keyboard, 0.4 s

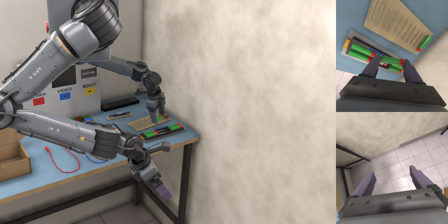R 20 767 993, 48 84 23, 39 3 -92, 94. L 2 891 1694, 17 96 20, 48 -26 84, 64. Base. Camera 969, 3 45 89, 100 -6 0

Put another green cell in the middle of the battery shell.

L> d17 f16 s20 k1 e21 j17 x10
